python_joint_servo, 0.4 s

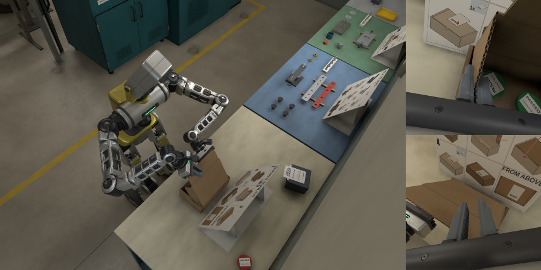R joints 84 39 -56 103 -103 83 19, 528 -99 266, 51 41 -75, 65 -76 2, 16. L joints 75 27 -89 116 -164 90 92, 520 56 107, 86 2 -51, 4 -100 4, 2. Torso joints 382. Base. Camera 877 -606 1444, -33 47 -82, 77 64 6
right.servo_j([1.473, 0.675, -0.970, 1.791, -1.806, 1.447, 0.331])
right.gripper.move(0.016)
left.servo_j([1.316, 0.473, -1.559, 2.024, -2.856, 1.572, 1.609])
left.gripper.move(0.002)
torso.move(0.382)
base.move(0.000, 0.000, 0.000)

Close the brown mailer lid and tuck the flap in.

right.servo_j([1.512, 0.485, -1.008, 1.636, -1.709, 1.487, 0.167])
left.servo_j([1.316, 0.468, -1.563, 2.022, -2.865, 1.580, 1.612])
left.gripper.move(0.000)
